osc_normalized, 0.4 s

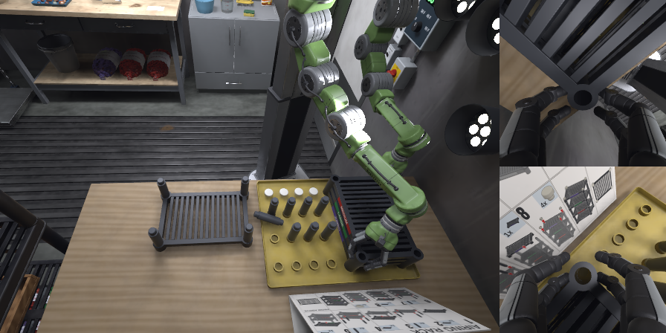R 690 -255 111, 19 -48 -86, -93 -38 0, 36, tips 18 -26 147, 18 26 146, -18 28 146, -18 -27 146. L 463 75 103, -3 8 -100, -93 -38 0, 38, tips 18 27 147, 18 -27 147, -18 -26 147, -18 26 146. Base. Camera 743 -763 947, -52 32 -79, 45 89 7

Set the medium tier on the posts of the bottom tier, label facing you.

[0.002, 0.000, -0.001, 0.000, 0.000, 0.000, 1.00, 0.000, 0.115, -0.048, 0.000, -0.144, -0.062, 0.000, -0.174, -0.081, 0.000, 0.172, -0.082, 0.000, 0.000, 0.000, 0.000, 0.000, 0.000, 0.69, 0.000, -0.142, -0.070, 0.000, 0.182, -0.098, 0.000, 0.158, -0.075, 0.000, -0.164, -0.070, 0.000, 0.000, 0.000]
